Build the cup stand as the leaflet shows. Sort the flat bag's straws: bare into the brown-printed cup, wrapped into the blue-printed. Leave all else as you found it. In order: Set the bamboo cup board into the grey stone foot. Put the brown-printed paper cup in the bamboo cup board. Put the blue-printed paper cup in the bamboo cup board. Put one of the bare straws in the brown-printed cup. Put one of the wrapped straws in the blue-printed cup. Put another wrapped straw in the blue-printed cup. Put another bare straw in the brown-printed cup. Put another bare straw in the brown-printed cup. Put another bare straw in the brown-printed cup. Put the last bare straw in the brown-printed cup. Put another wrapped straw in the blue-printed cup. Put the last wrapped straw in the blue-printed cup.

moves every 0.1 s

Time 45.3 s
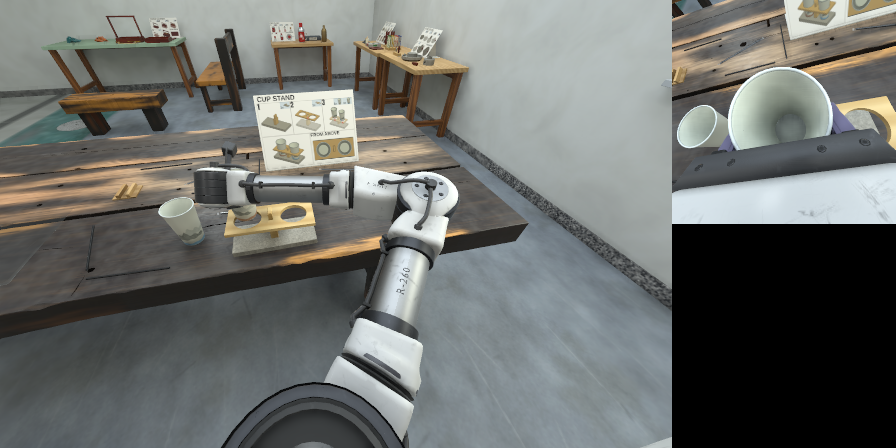C543 R435596386481557580597500523080e535562325

R500500500
hold
R500500500499500500500
R500503498493500498500
R500505495488500497500
R499509495490500498500
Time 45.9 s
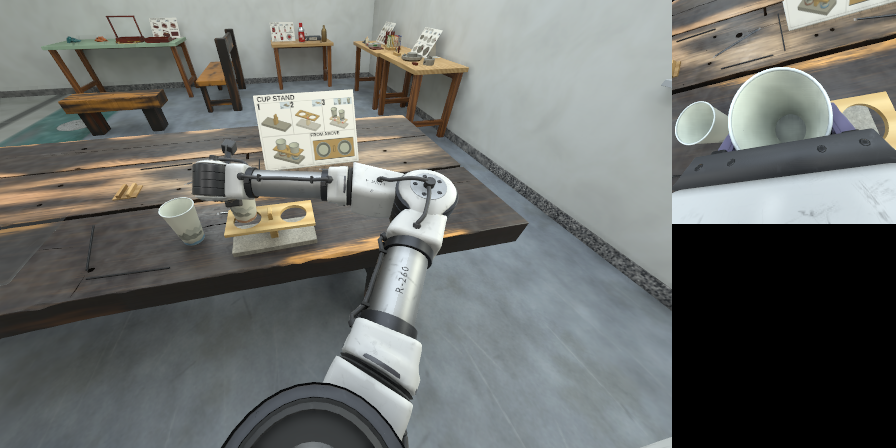C543 R435597385483565574597500523080e534561326

R500513497495500499500
R500517500
R500519500
R500522500
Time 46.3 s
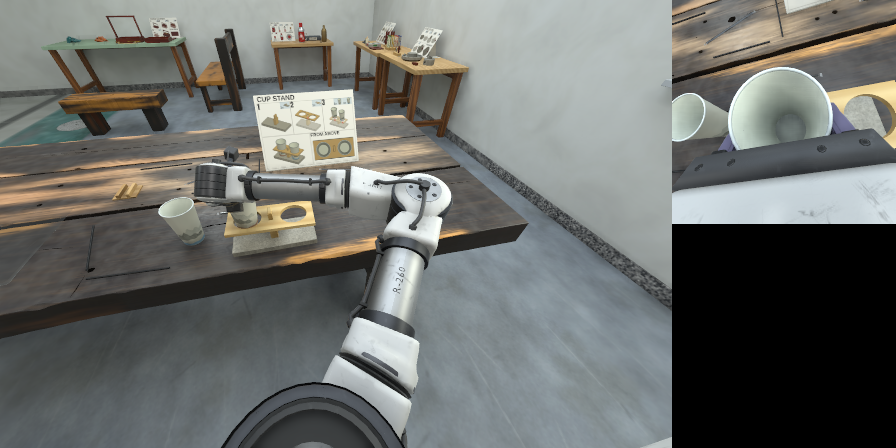C543 R435604385483568572597500523080e533564326

R500524500e502509501
R500522500
R500518500
R500514500
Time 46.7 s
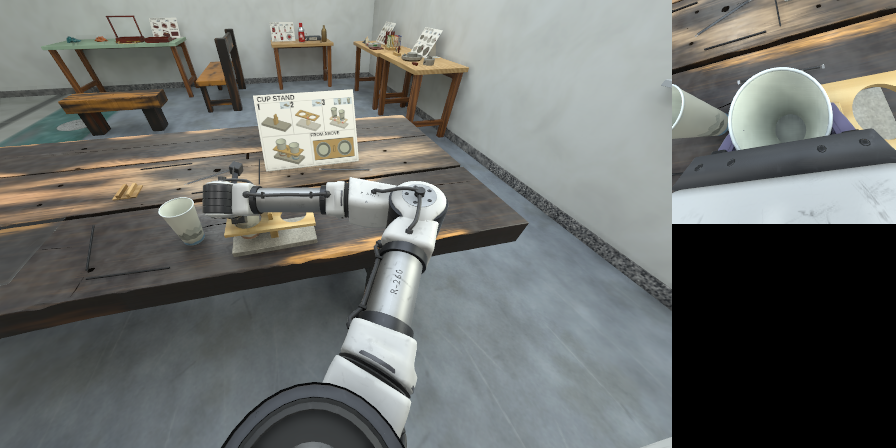C543 R435613385484568572597500523080e533568327

R500509500
R500505499
hold
R500500500
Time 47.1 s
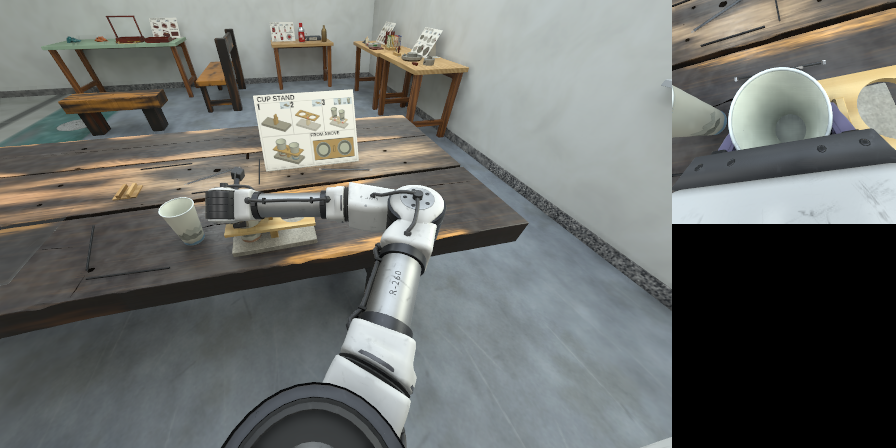C543 R435616385483568572597500523080e533570327

hold
hold
hold
R500500500500500500508
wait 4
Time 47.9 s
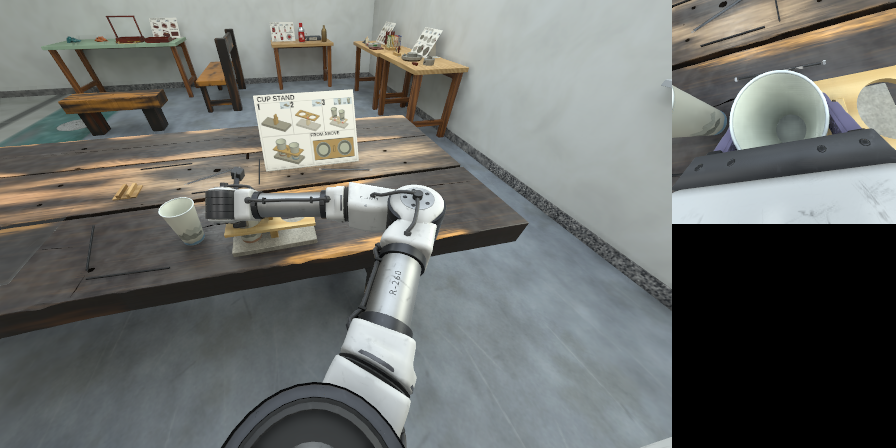C543 R435616385483568572597500523088e533570327

hold
R500500499
R501499498
R501498495
R502497491
